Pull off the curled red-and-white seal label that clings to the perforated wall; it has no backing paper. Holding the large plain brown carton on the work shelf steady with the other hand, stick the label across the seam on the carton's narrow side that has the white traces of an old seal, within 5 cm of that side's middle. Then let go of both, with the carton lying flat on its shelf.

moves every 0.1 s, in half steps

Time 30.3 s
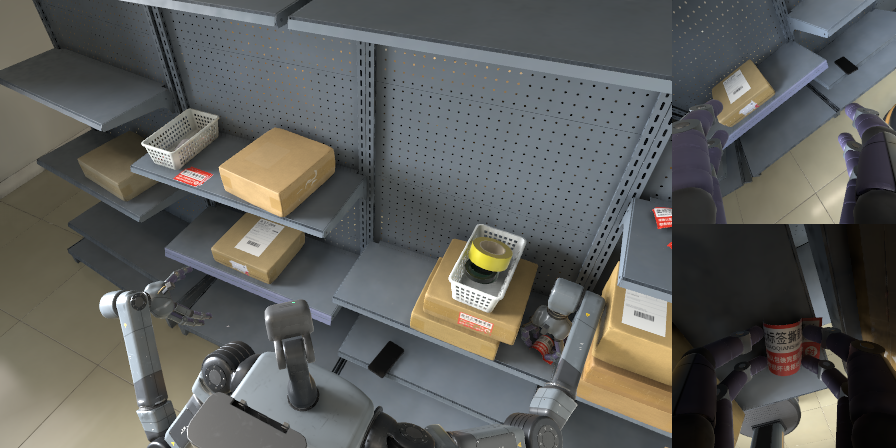C543 R651847471500600500567500425047t522466675i522532675m478532675r478468675e604796377 L368809502555561557544537418151t522588676i522412676m478412676r478588676e371833387

R500504500t500498501i500504501m500503501r500497501
Rm500504501r500496501
Rt500501500i500498500m500497500r500503500
Rt500506499i500491499m500492499r500509499
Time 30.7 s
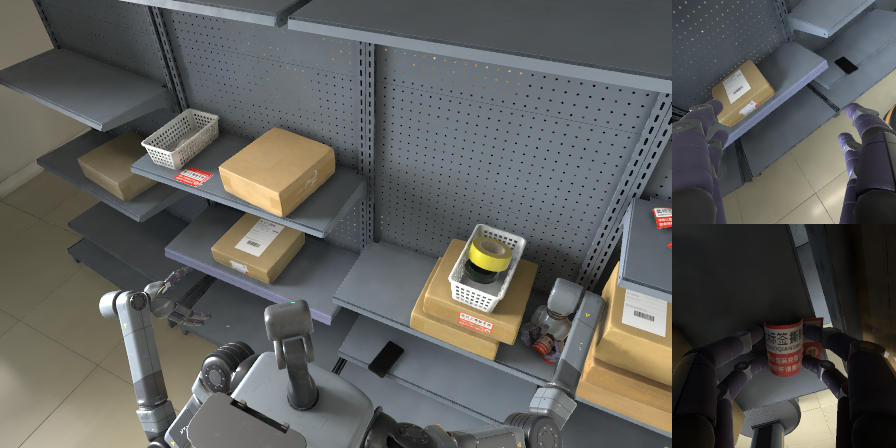C543 R651847471500600500567500425049t522465676i522534675m478533675r478466676e604796377 L368809502555561557544537418151t522588676i522412676m478412676r478588676e371833387

Rt500507498i500489498m500490498r500511498
Rt500504499i500494499m500493499r500506499
hold
Ri500494499
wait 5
R500500500
hold
hold
hold
R500498500
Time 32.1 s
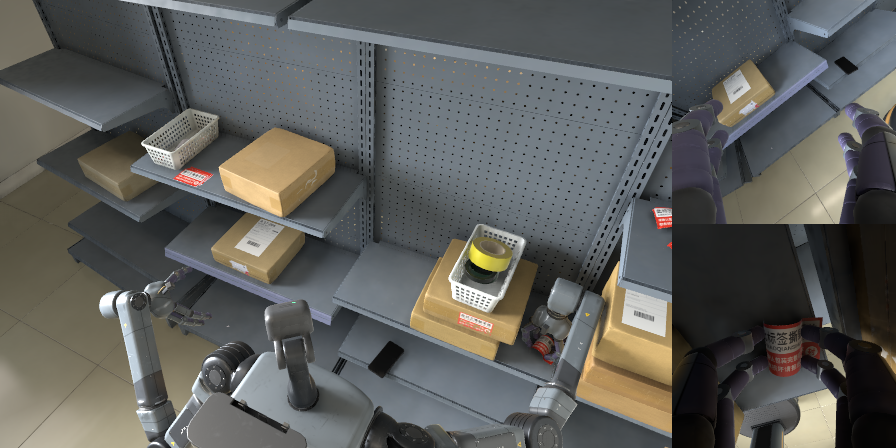C543 R651847471500600500567500425044t522468675i522531675m478532675r478469676e604796377 L368809502555561557544537418151t522588676i522412676m478412676r478588676e371833387

hold
R500498500
R500498500t500504499i500494498m500494498r500508498
R500496500t500505499i500493498m500492498r500509498
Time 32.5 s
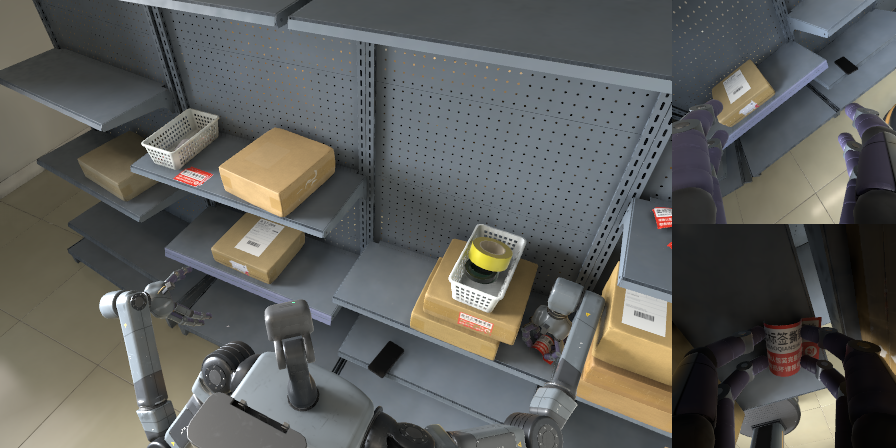C543 R651846471500600500567500425042t522468675i522529675m478530675r478470675e604796377 L368809502555561557544537418151t522588676i522412676m478412676r478588676e371833387

R500494500t500506499i500492498m500491498r500510497
R500492500i500491498m500490498r500511497
R500490500t500507498i500489497m500489497r500512497
R500492500t500507498i500488497m500488497r500513497
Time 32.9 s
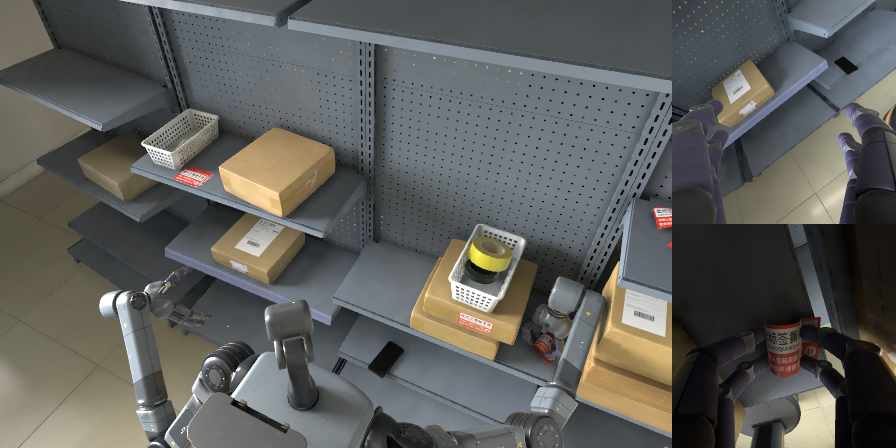C543 R651845471500600500567500425040t522470675i522528675m478530675r478471675e604796377 L368809502555561557544537418151t522588676i522412676m478412676r478588676e371833387

Rt500508498i500487496m500487496r500514496
R500498500t500508498i500486496m500485496r500514496
Rt500508498r500515496
Ri500486496
hold
R501496498
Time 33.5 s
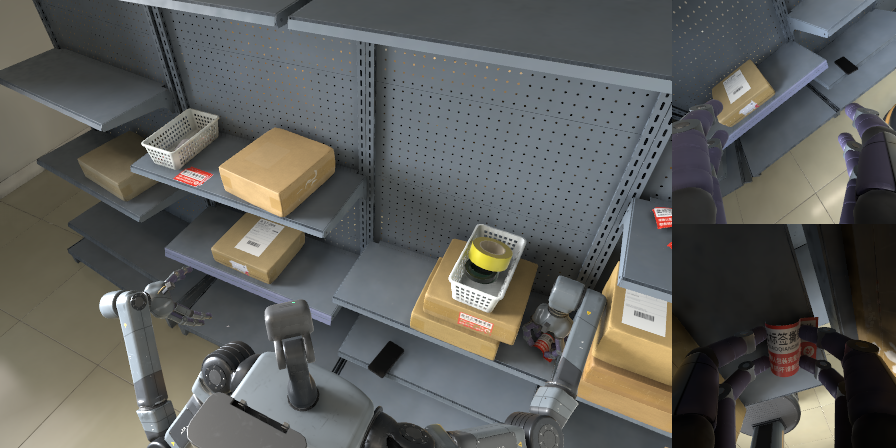C543 R651844471500600500567500425037t522471675i522527675m478528675r478472675e604795377 L368809502555561557544537418151t522588676i522412676m478412676r478588676e371833387

R501492498
R503488499
R504484498
R504484498
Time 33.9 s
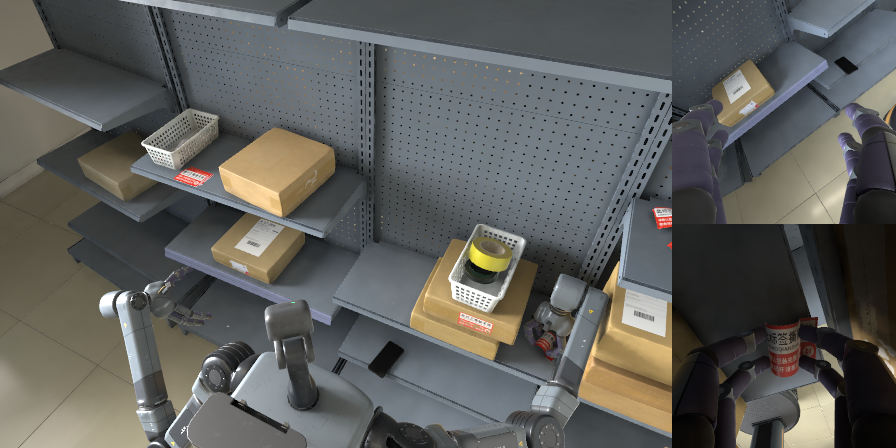C543 R652841470500600500567500425037t522471675i522527675m478528675r478473675e605794377 L368809502555561557544537418151t522588676i522412676m478412676r478588676e371833387

R504486498
R501490498
R501492498
hold
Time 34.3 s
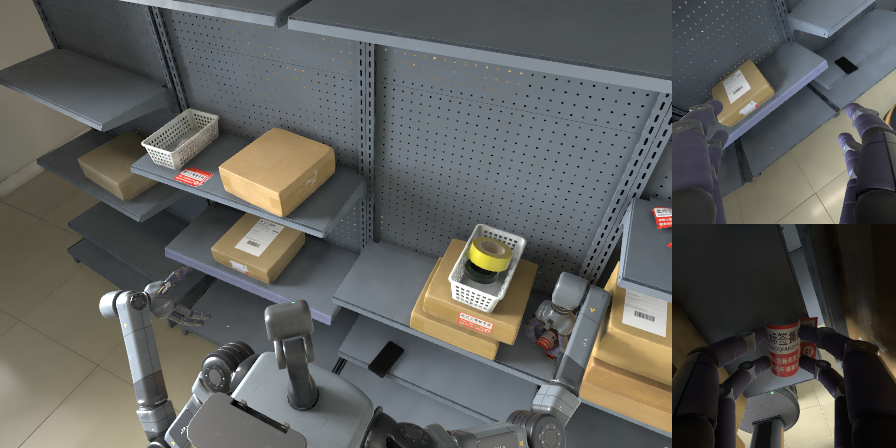C543 R652839470500600500567500425036t522471675i522527675m478528675r478473675e605794377 L368809502555561557544537418151t522588676i522412676m478412676r478588676e371833387

hold
hold
R499478497506498495500 L505488506500498500500t500492500i500509500m500509500r500492500
R496454492512496489500e507506461 L511474515498496499500t500488500i500512500m500512500r500488500
R493428486518494481500 L519460522499492497500t500489500i500511500m500511500r500489500
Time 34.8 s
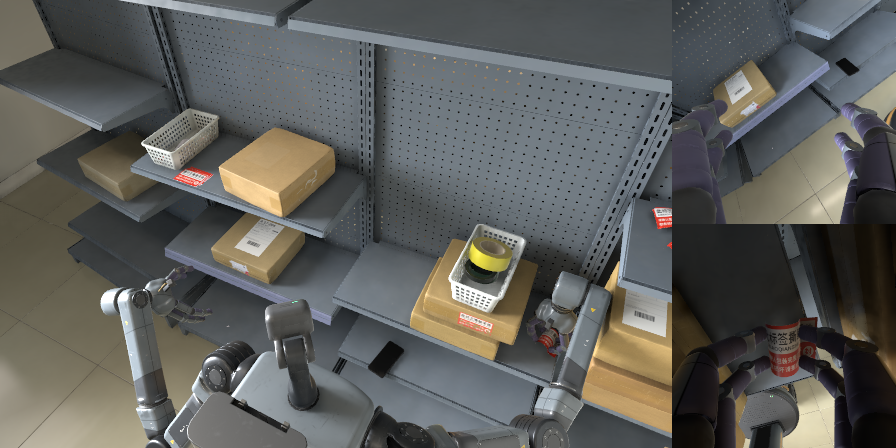C543 R652834469504600505568501426036t522471675i522526675m478528675r478473675e606794373 L369806504554561558546537419140t522580676i522421676m478421676r478580676e370832388

R489412480523492477500 L523452530498490496500t500492500i500511500m500511500r500489500
R485406475526490476500 L523446533498490496500t500495500i500511500m500511500r500489500
R482410473526488476500 L523446533498490496500t500495500i500511500m500511500r500489500
R478412473526486479500e506480412 L525446531499490497500t500494500i500511500m500511500r500489500
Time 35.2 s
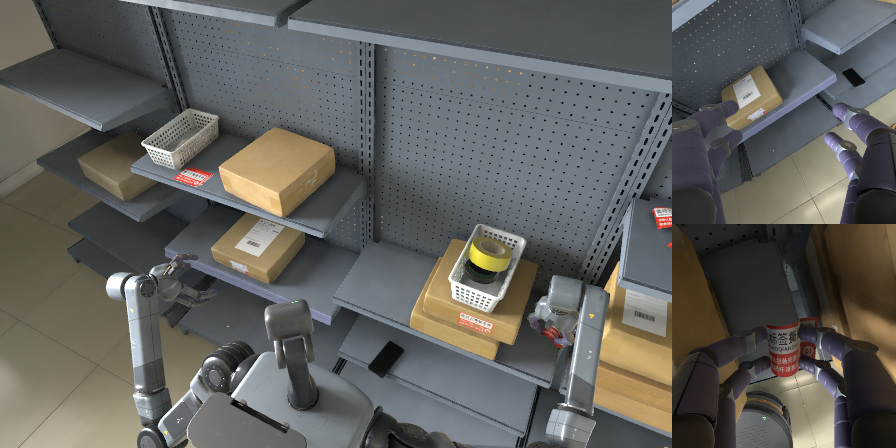C543 R650814465522594524573500432036t522471675i522526675m478528675r478473675e609791354 L374795511551561561553533422117t522571676i522434676m478434676r478566676e364829395

R474414470526484479500e502476412 L526446532499490497500t500493500i500511500m500511500r500489500
R471414475527484482500e500462411 L525446534501490496500t500492500i500511500m500511500r500489500
R465412484526482484500e498454418 L523448533499490494500t500491500i500511500m500511500r500489500
R460410495526478484500e495456433 L523448533498488496500t500491500i500512500m500512500r500488500
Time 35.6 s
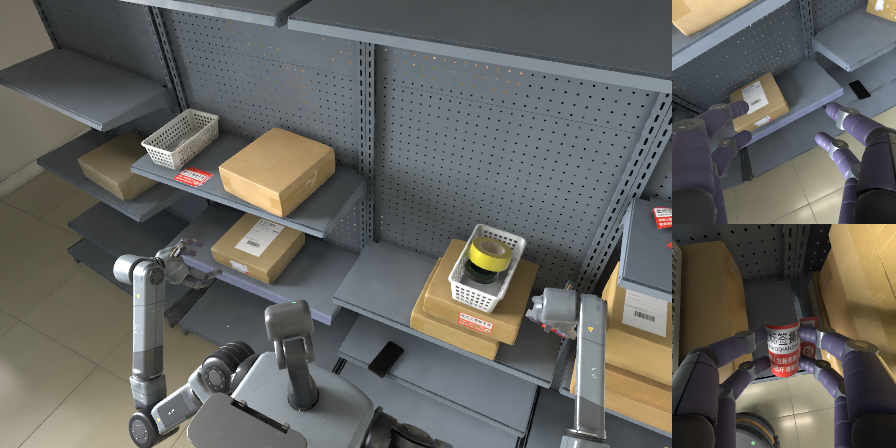C543 R643795461532583546581501441036t522471675i522526675m478528675r478473675e609783335 L380783518548560564559531426094t522561676i522447676m478447676r478553676e357824404

R457410502526476486500 L525446534499488497500t500491500i500512500m500512500r500488500
R453410509527476489500 L526446532499490497500t500491500i500512500m500512500r500488500
R451410515526474491500e494500484 L525446531499490497500t500491500i500511500m500511500r500489500
R447414522523472491500 L523446533501490496500t500489500i500505500m500505500r500495500
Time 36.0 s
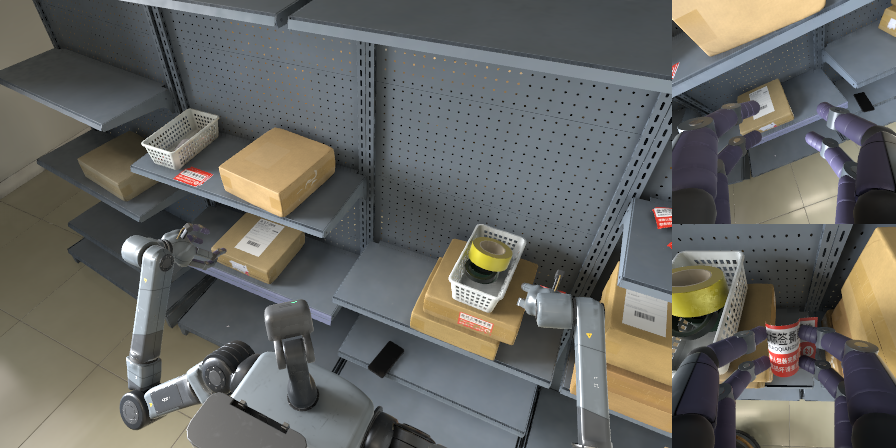C543 R632774463529569566591502458036t522471675i522526675m478528675r478473675e607777326 L385771526544560566566528430069t522549676i522461676m478461676r478539676e350815414

R441420525523472491500 L525448534499490494500t500488500i500504500m500504500r500496500
R433426531523474494500 L525448534498490496500t500493500i500501500m500501500r500499500
R426436537522472496500 L525446531499490497500t500493498i500514497m500514497r500486497
R423444542521472497500e506518533 L523446533499490497500t500496500i500501500m500501500r500499500e477448537
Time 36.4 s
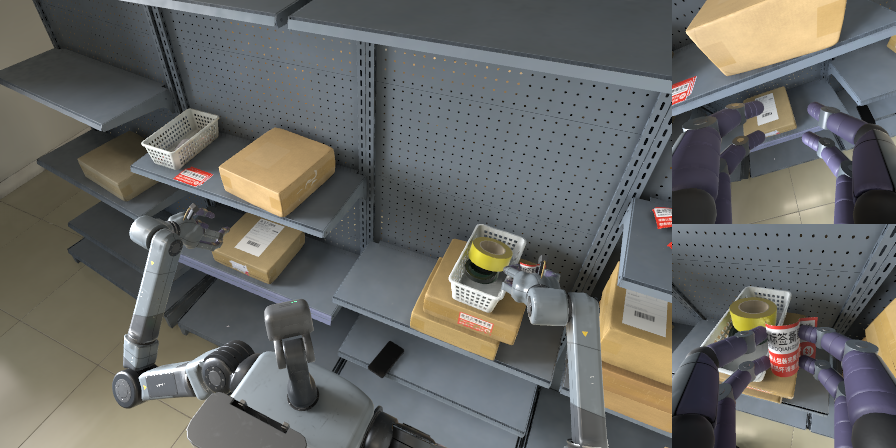C543 R617757471517555581598502478036t522471675i522526675m478528675r478473675e608780329 L391759533541560569572525435052t522538676i522467676m478467676r478533676e346806424

R420452547520474499500e507526546 L525446534498490496500t500492499i500509498m500509498r500491498
R416458549517474500500e507530561 L525446534499488494500t500499501i500494501m500494501r500505501
R415462551517474500500 L525448534501488496500
R413468552516474501500 L525448534499490497500i500494501m500494501r500506501
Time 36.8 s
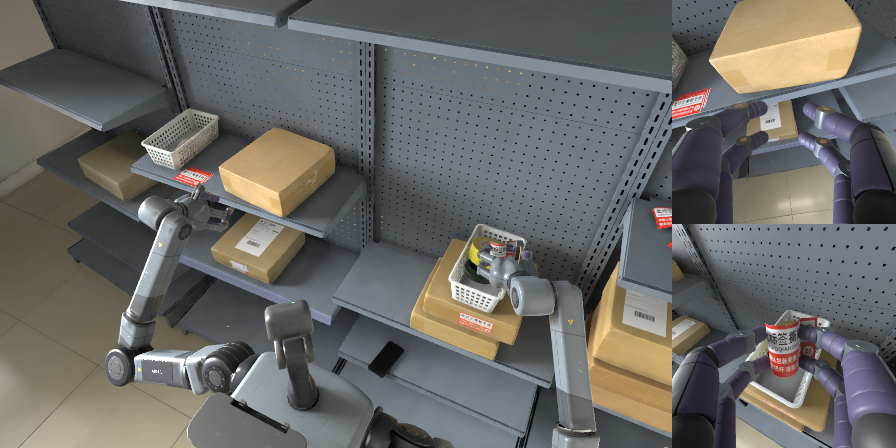C543 R598747482501544590600502498036t522471675i522526675m478528675r478473675e610785341 L396747541537560571578522441047t522534676i522468676m478468676r478532676e342793434

R412470551516474501500 L526448532499490497500t500501500
R412472551516474501500 L526448532501490496500
R411474553515474503500 L527450535499490494500
R412478554515474503500 L526450537498488496500
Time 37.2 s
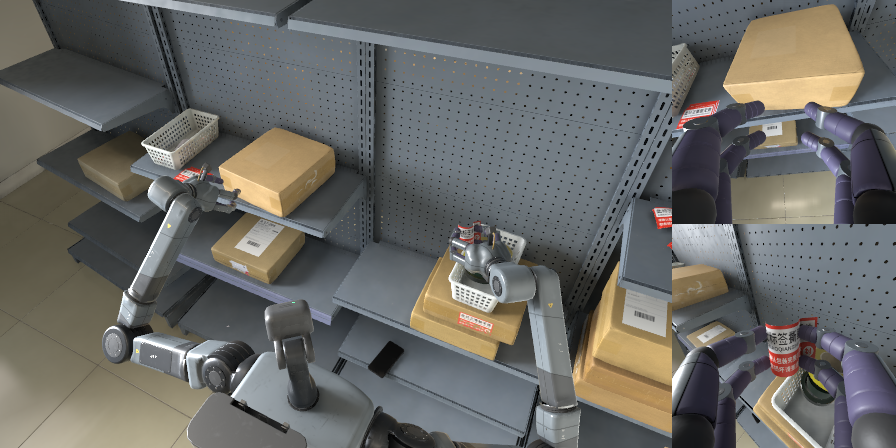C543 R578740494483534592598503518036t522471675i522526675m478528675r478473675e609791358 L402736548533560573583518447050t522535676i522466676m478466676r478534676e342780444

R412480554513476502500 L527450538499488497500
R411484553512476503500e475526582 L528450536501488496500
R408484553512476503500 L527452538499488494500
R410490554511476505500 L528454541498488496500
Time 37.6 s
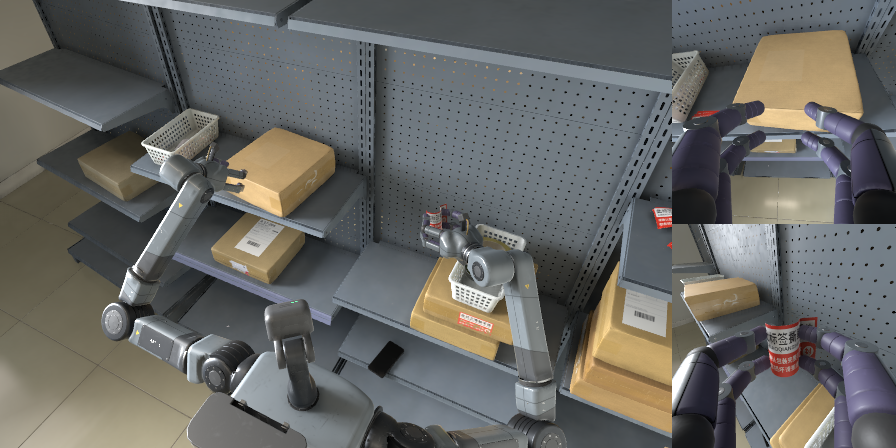C543 R558736506465525590593502536036t522471675i522526675m478528675r478473675e604796377 L408725557528561574588515455050t522535676i522466676m478466676r478534676e344766452

R410490554511476505500 L531456540499488497500
R410494554511476505500 L532458541501488496500
R410494554510476507500 L533460544499488494500
R410498554510476507500 L532464546499488494500
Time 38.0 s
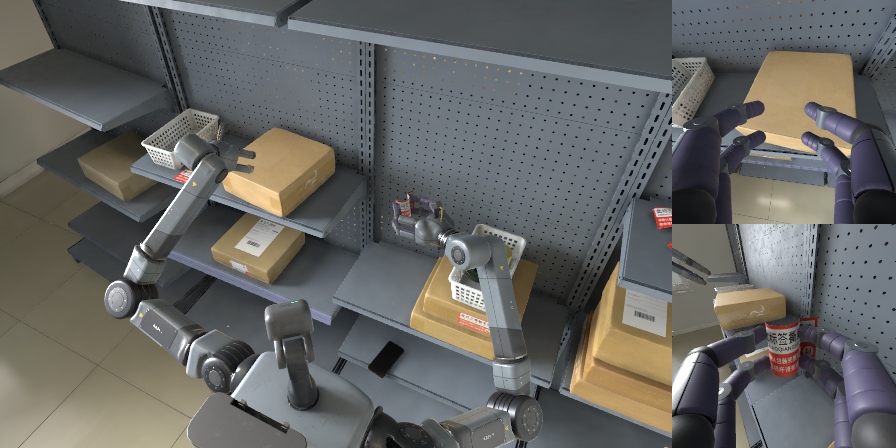C543 R537734519448517584585502553036t522471675i522526675m478528675r478473675e596799393 L415716566523562575592511463050t522535676i522466676m478466676r478534676e350752459

R408500556508478506500e446514572 L535468548499486494500
R407502555508478506500e439514572 L537474549498486496500
R407500555508478506500e437512568 L537482552498486496500e541456533
R410502557507478507500 L539494553499486494500
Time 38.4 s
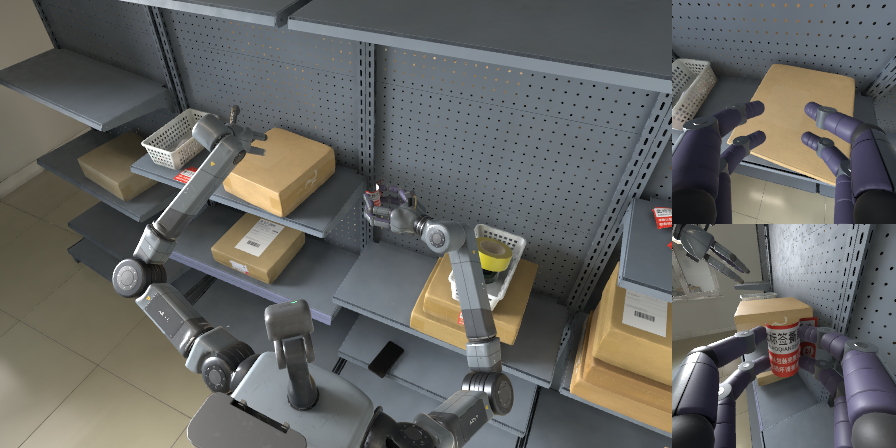C543 R516734531433510574574502567036t522471675i522526675m478528675r478473675e583801410 L423710578517563576596507472050t522535676i522466676m478466676r478534676e358740466

R410506557507478507500 L539506556499486494500
R410510557508480506500 L538510555501486496500
R411512560508482506500 L537512552501486496500
R416518563505482506500 L537516552499488494500
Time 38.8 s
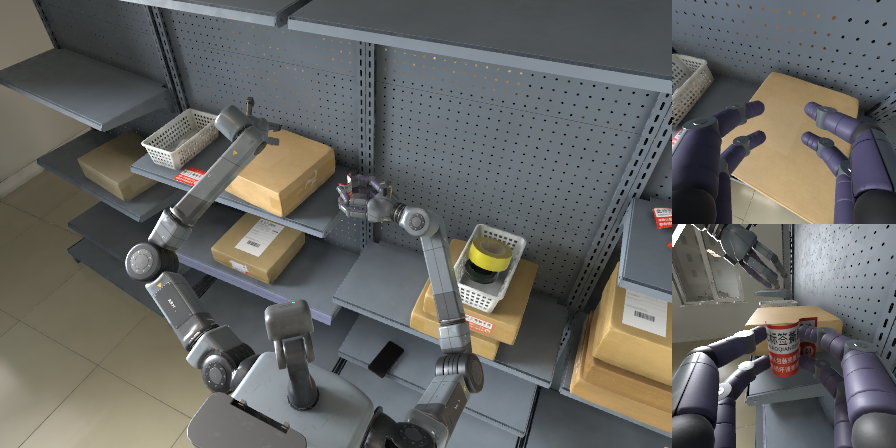C543 R495736544422503562562501579036t522471675i522526675m478528675r478473675e567800423 L431712590511564576598503483050t522535676i522466676m478466676r478534676e367733471

R423528566504486505500 L537516552499488494500
R443540563503492502500 L531524543499490497500e536490525
R466548554 L523526530499492497500e522500517
R481544543 L511526515e506508509
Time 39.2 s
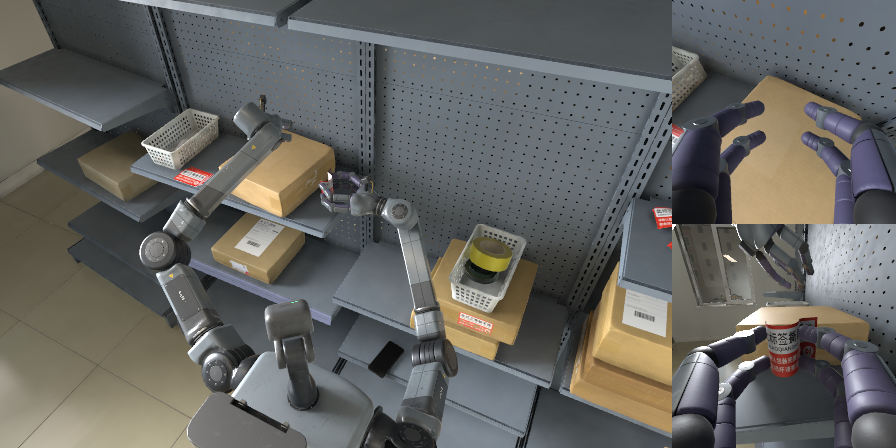C543 R482744558417500555555500583036t522471675i522526675m478528675r478473675e553798431 L438717600507565576600500491050t522535676i522466676m478466676r478534676e375730476

R487532530 L505522503
R493516514 L499514497
hold
hold
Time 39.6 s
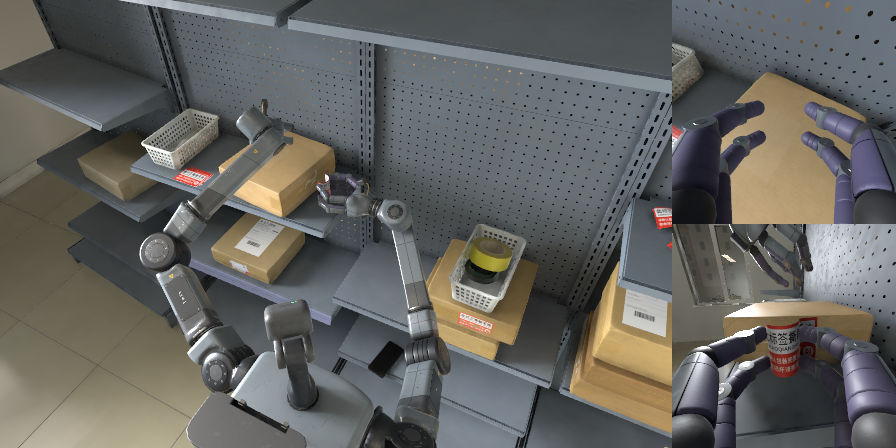C543 R480748562417500556556500583036t522471675i522526675m478528675r478473675e549798432 L438721600507564576600500491050t522535676i522466676m478466676r478534676e374731476

hold
hold
R500500500
R495504507 L501508503
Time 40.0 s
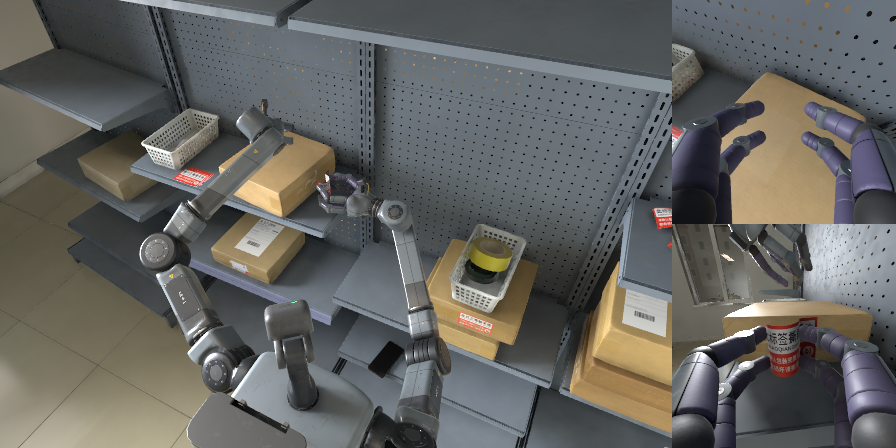C543 R480749562417500556556500583036t522471675i522526675m478528675r478473675e550798432 L438721600507564576600500491050t522535676i522466676m478466676r478534676e374731476

R487514515 L498526506
R476522525 L496544509
R467526533 L497554512
R467520533 L497550508
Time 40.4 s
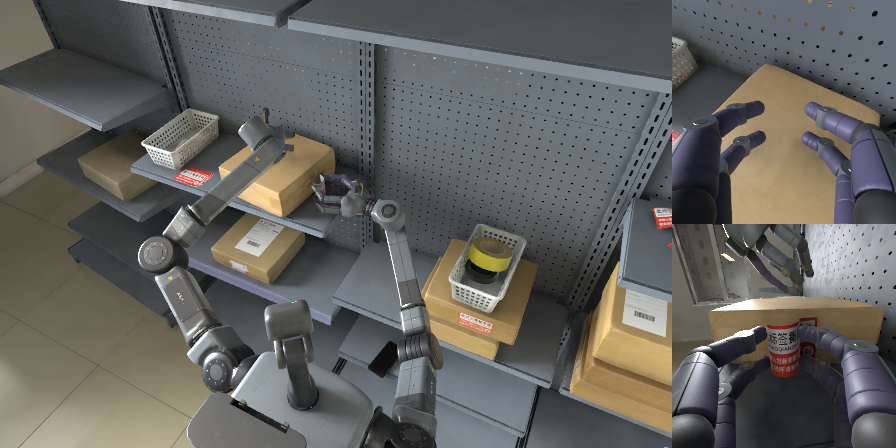C543 R475754568417500556556500583036t522471675i522526675m478528675r478473675e544796435 L438731602507565576600500491050t522535676i522466676m478466676r478534676e372734476

R474508524 L499540502
R481500514 L501526498
R487498508 L501516498
R491500506 L500516500499498502500
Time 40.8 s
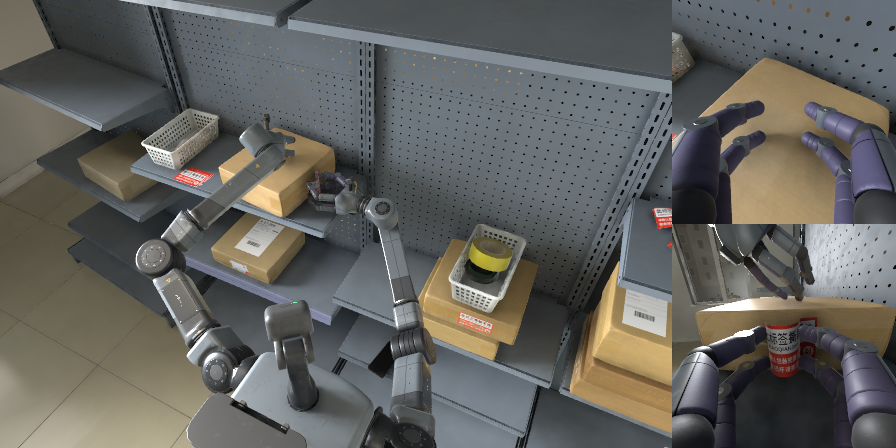C543 R471754571417500556556500583036t522471675i522526675m478528675r478473675e540793437 L438734602507564577600500491050t522535676i522466676m478466676r478534676e370737475

L502516501
R501502503500500500500
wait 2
Lr500501501
hold
R499502502
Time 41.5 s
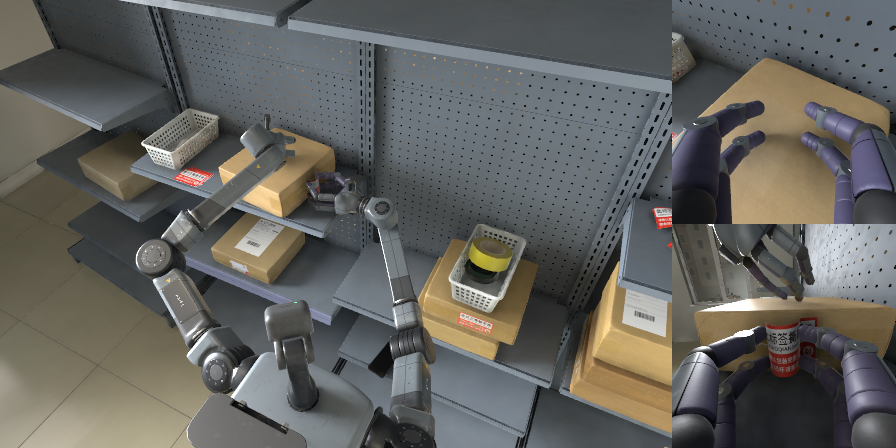C543 R471754572417500556556500583036t522471675i522526675m478528675r478473675e539792437 L438734602506563577600500492050t522535676i522466676m478465676r478534676e370737475

hold
Lr500502501
hold
Lm500501501
hold
R497500505
R495500507 Lr500502501
R493502507
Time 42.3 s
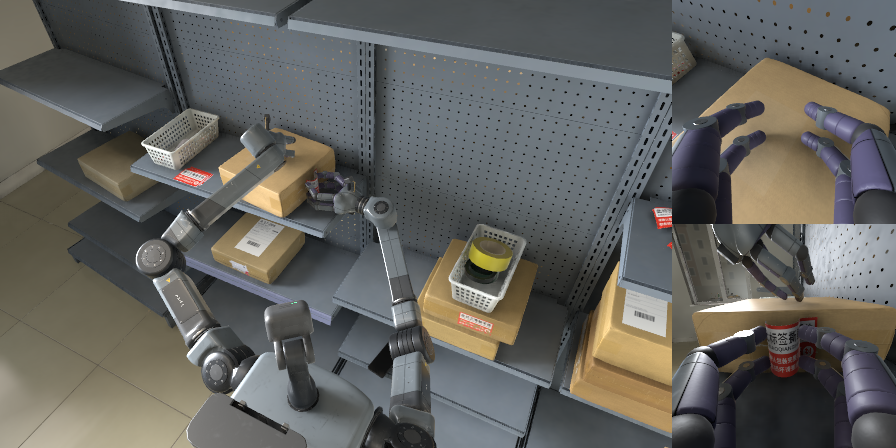C543 R470754572417500556556500583036t522471675i522526675m478528675r478473675e539792437 L438734602506564577600500492050t522535676i522466676m478466676r478534676e370736475

R494502505
R495502507
R497502505 Lr500503501
R497502505
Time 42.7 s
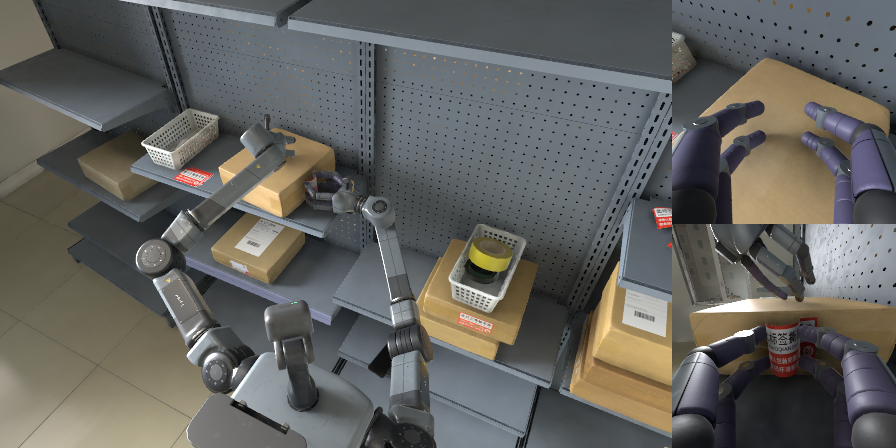C543 R469754573417500556556500583036t522471675i522526675m478528675r478473675e537791438 L438734602506564577600500492050t522535676i522466676m478466676r478534676e370736475

R497502505t500506498i500487495m500486495r500513496 Lm500500499
R497502505
hold
R497500505m500487496
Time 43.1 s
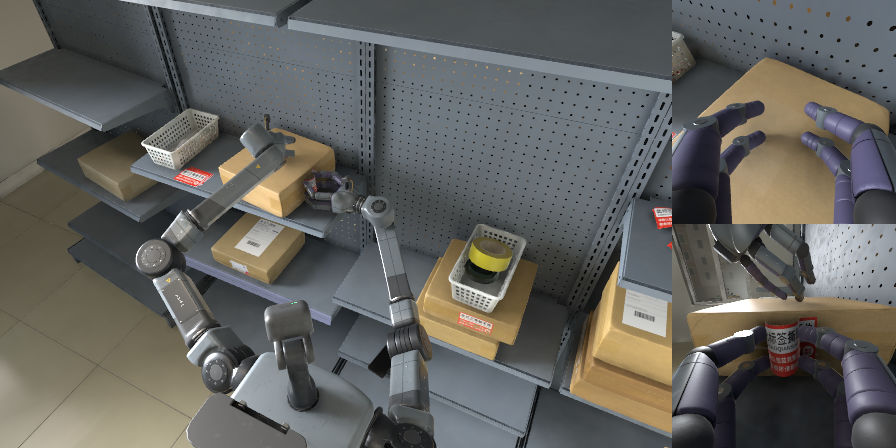C543 R468754573417500556556500583035t522471675i522525674m478527674r478473675e537790438 L438734602507564577600500492050t522535676i522466676m478465675r478534676e370737475

R495500504t500507498i500489496m500488496
Ri500490497r500514496
Lm500500501
R498502503 Lr500504501
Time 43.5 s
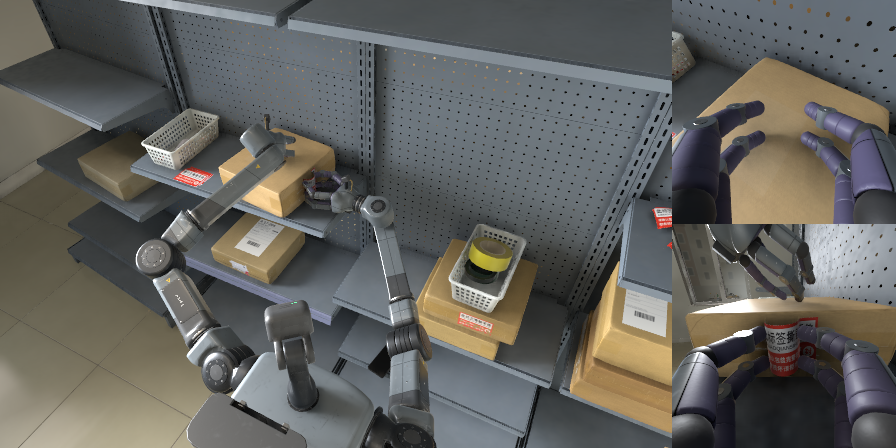C543 R468754574417500556556500583036t522470675i522525674m478527674r478472675e537790438 L438734602507564577600500492050t522535676i522466676m478465676r478534676e370737475

R498502503
Lr500504500
Lr500505500
hold
R495502504
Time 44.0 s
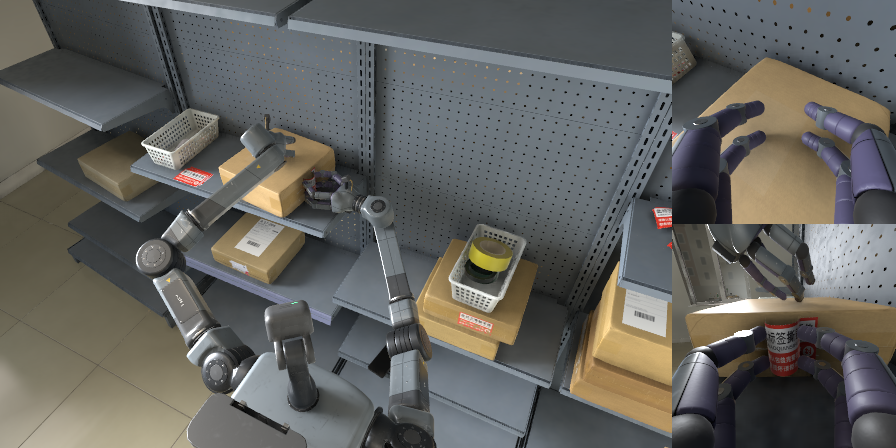C543 R468754574417500556556500583036t522470675i522525674m478527674r478472675e537790438 L438734602506564577600500492050t522535676i522466676m478466676r478535675e370737475

R494502505m500489497r500515495
Rt500508498
hold
Lr500504501
hold
Lr500503502
Rt500506498i500493498m500492498r500513496
R492502504t500506499i500494499m500493499r500512497
Rt500505499r500511497
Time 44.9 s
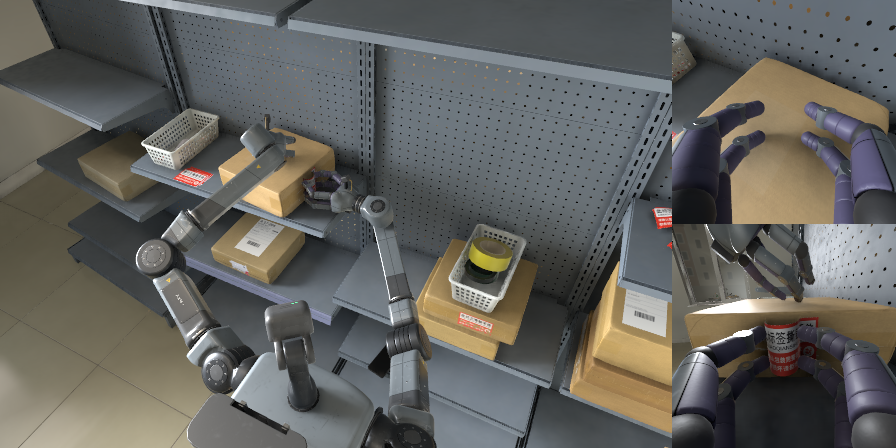C543 R468754574418500557557500582037t522470675i522526674m478527674r478471675e536790438 L438734602506564577600500492050t522535676i522466676m478465676r478534676e370737475

Rt500504499i500496499m500495499r500509497 Lr500504501
Rt500501499i500498499m500498499r500503499 Lm500501500
Rt500500499i500499500m500499500r500499500
Rt500500499i500499500m500499500r500501500 Lm500501499
Rt500501500r500501500 Lr500505501
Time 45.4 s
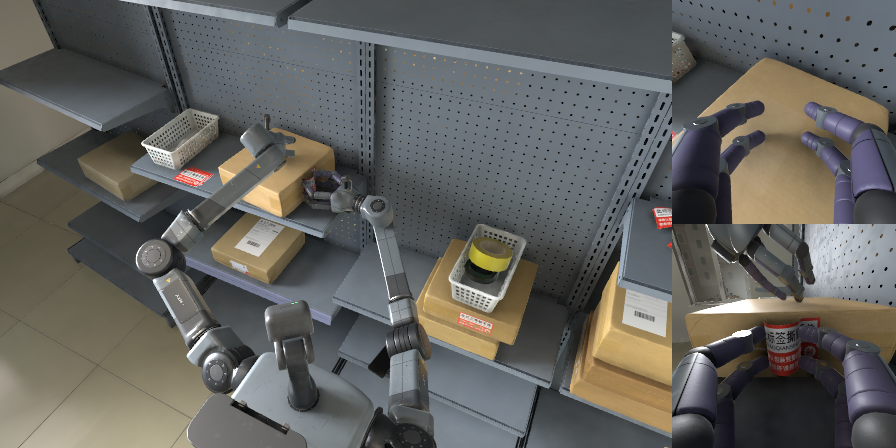C543 R468754574417500556556500583040t522468675i522527674m478528674r478470675e536790438 L438734602506564577600500492050t522535676i522466676m478465676r478534676e370737475

Rt500501501i500500501m500500501r500503500 Lm500502499
R492502504t500504500i500495500m500495500r500508499
Rt500508499i500490498m500489498r500513497 Lm500501500
Rt500505499i500493499m500493499r500508498
Rt500503499i500495499m500495499r500506498
Rt500501499i500497499m500496499r500504499 Lr500506501
Rt500501500i500498500m500498500r500503500 Lm500501501
Rt500501500i500499500m500499500r500502500
Rt500499500i500502500m500502500r500499500 Lr500506501
R494502505t500498500i500503500m500503500r500498500
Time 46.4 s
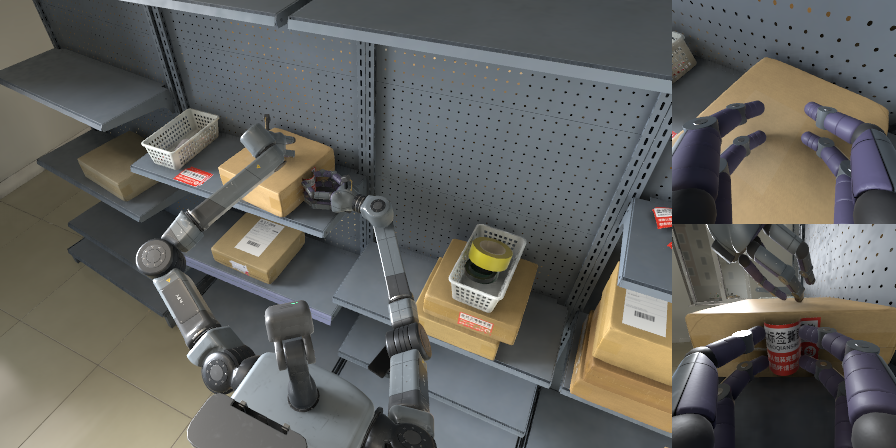C543 R468754574417500556556500583041t522468675i522528675m478530675r478470676e536789438 L438734602506564577600500492050t522535676i522466676m478466676r478535676e370737475

Rt500497500i500503500m500503500r500497500
Ri500502500m500502500 Lm500499500
R496502502t500497500i500505500m500504500r500497500
Ri500507501m500506501r500497500
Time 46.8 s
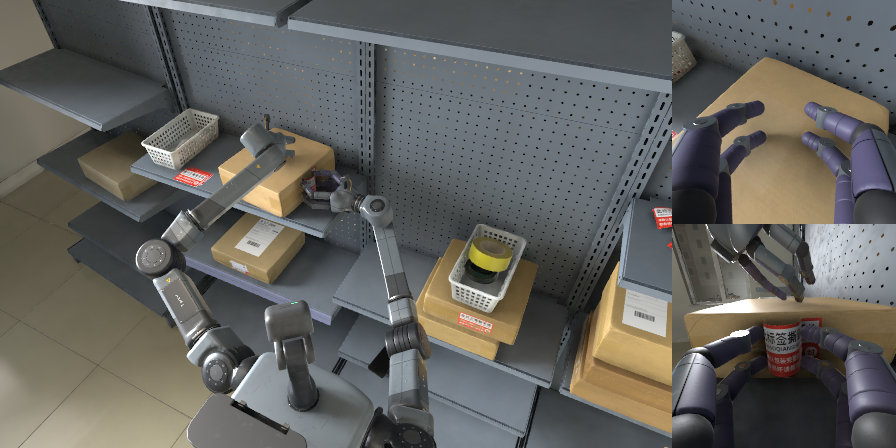C543 R467754574417500556556500583047t522465675i522531674m478532674r478466676e536789439 L438734602506564577600500492050t522535676i522466676m478466676r478535676e370736475

Ri500508501m500506501r500497500 L499516504
Ri500508502m500507502
Ri500509502m500507502 Lm500498501
Ri500509502m500507502
Ri500509502m500507502
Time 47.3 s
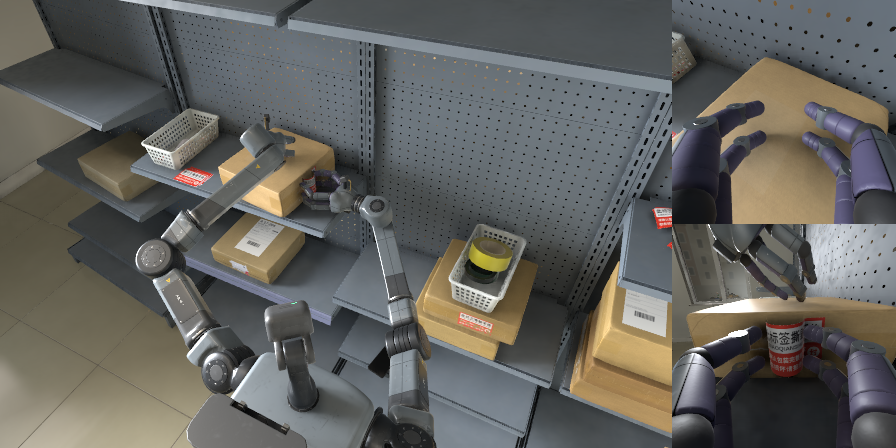C543 R467754574417500556556500583052t522463675i522534675m478535675r478464676e536790438 L438734602506563577600500492050t522535676i522466676m478466676r478536676e370737475

Ri500510502m500507502 Lr500504501
Rm500508502 Lm500497501
Ri500510502 Lr500503501
L501518503
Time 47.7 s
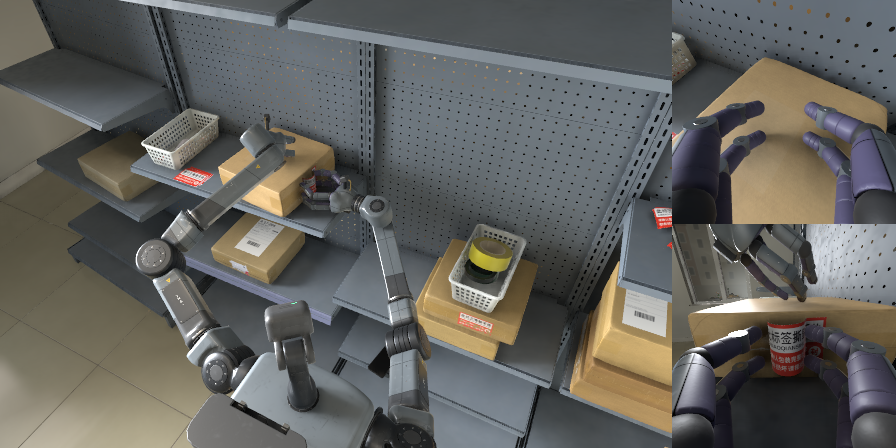C543 R467754574417500556556500583053t522463675i522536676m478537676r478464676e536790438 L438734602506563577600500492050t522535676i522466676m478466676r478537676e370737475

Ri500510501 Lr500502501
R504502505 Lm500498500r500501501
R508502503t500495501i500514501m500511501r500495501
R513502499t500488501i500519500m500518500r500488501 Lr500500501
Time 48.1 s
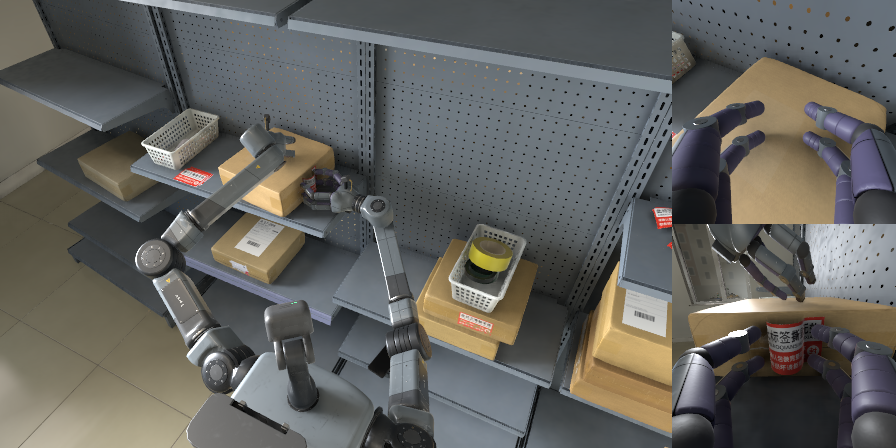C543 R468754574417500556556500583067t522461676i522547677m478545677r478461676e536790438 L438734602507563577600500492050t522535676i522466676m478465676r478537676e370737475

R513500492t500489500i500507499m500508499r500489500 L499516504t500504500i500495500m500494500r500504500
R521500487i500500499m500502499 Lt500513500i500487500m500484500r500514500
R530498481i500495499m500497499 L499512504t500513500i500487500m500481500r500518500
R538490473 L499492504m500480500r500520500
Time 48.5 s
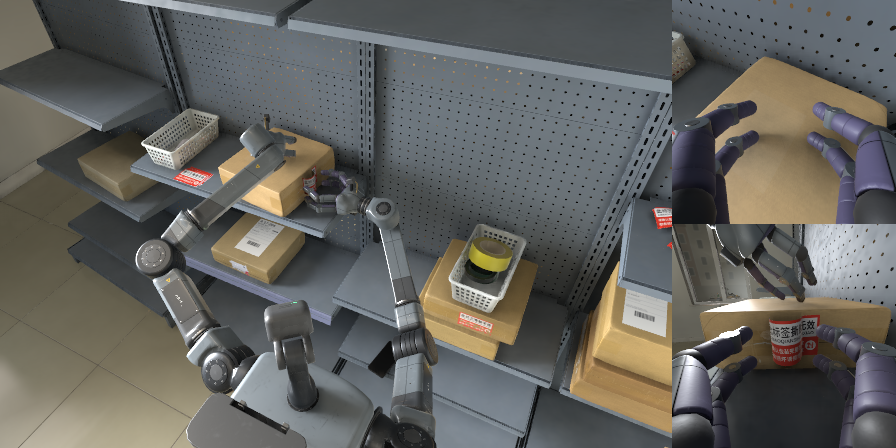C543 R473753570417500556556500583079t522451676i522550676m478549676r478452676e541793436 L438734602506564577600500492073t522547676i522454676m478452676r478546676e370736475

R543478466 L502468501m500485499r500516499
R536464464 L500440486i500498500m500498500r500505499e512484503
R528452463 L499424463m500506500r500495500
R519452469 L496432442m500508501r500492501
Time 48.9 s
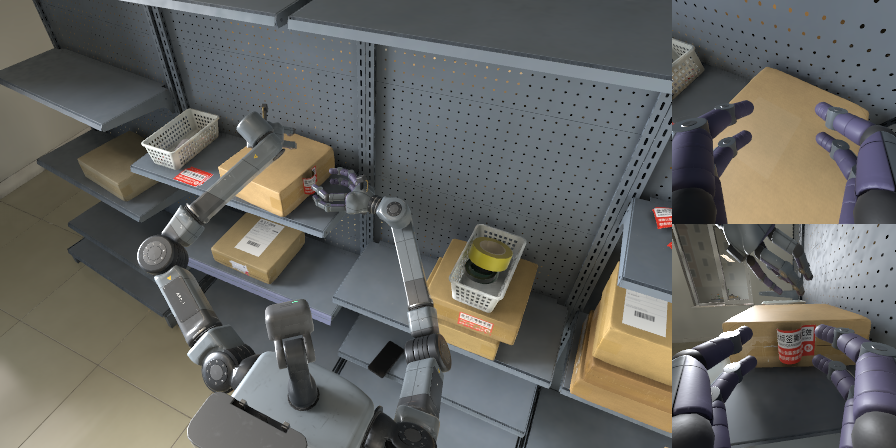C543 R480745562417500556556500583079t522451676i522549676m478549676r478452676e549795433 L438721597506564576600500492077t522548676i522452676m478447676r478553676e372733475

R514460476 L494450431
R511472483 L495468441r500497500
R507482490 L498478457m500501500
R505492496 L499490477
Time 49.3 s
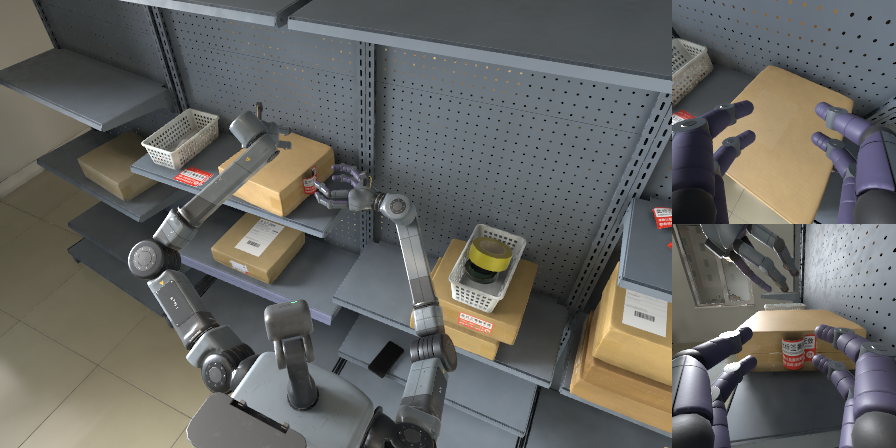C543 R482739559417500556556500583079t522451676i522549676m478549676r478452676e553794433 L437715585506564577600500492078t522548676i522452676m478451676r478549676e368732472

hold
hold
hold
hold
hold
